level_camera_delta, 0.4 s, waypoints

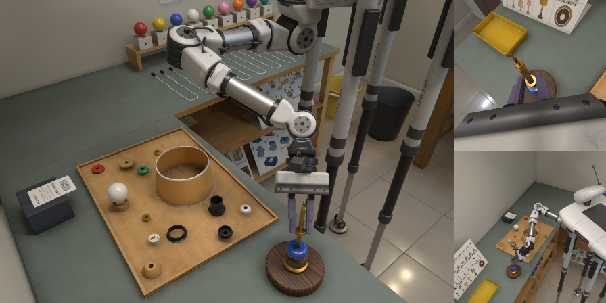R 144 608 506, -6 72 -69, -100 0 9, 23. Base. Camera 762, -2 61 79, 100 3 0

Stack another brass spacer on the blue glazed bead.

R500539500497500500495 B500500500
